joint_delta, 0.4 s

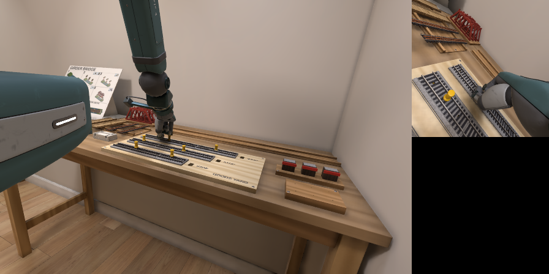R joints -77 48 108 -14 0, 177 562 14, 1 2 -100, 23 97 2, 0, tips 35 65 102, 20 42 63, 5 40 63. Torso joints 643. Base. Camera 280 -81 226, 6 96 -27, 100 -4 8

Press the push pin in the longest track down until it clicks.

R499503498508502500t500500501i500500500m500500501 T499 B500500500
